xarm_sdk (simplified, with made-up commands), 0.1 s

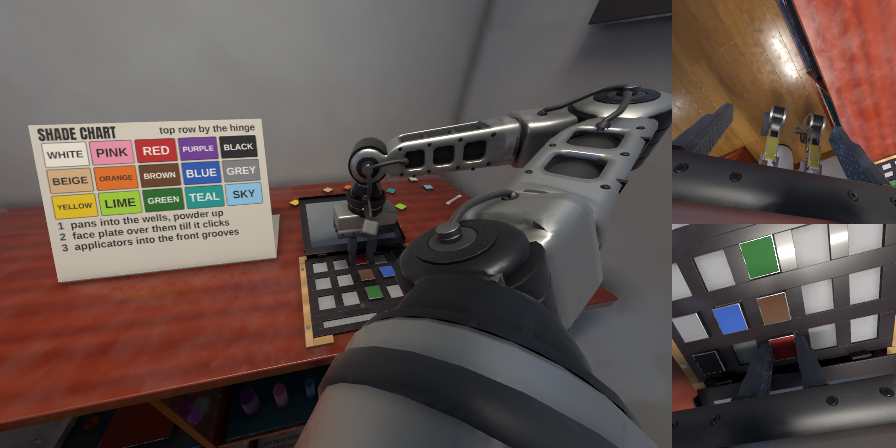R 214 -412 21, 0 0 -100, 76 65 0, 27. L 442 147 253, 0 0 -100, 0 -100 0, 110. Base. Head -60 34. Camera 84 -77 350, 41 -72 -57, -87 -50 0
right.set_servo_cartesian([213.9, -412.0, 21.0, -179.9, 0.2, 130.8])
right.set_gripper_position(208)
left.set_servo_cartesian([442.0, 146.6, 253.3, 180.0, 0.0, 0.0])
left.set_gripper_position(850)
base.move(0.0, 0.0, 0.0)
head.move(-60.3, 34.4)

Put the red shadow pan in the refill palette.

right.set_servo_cartesian([214.0, -411.9, 20.8, -179.9, 0.3, 130.8])
right.set_gripper_position(285)
head.move(-60.1, 34.4)
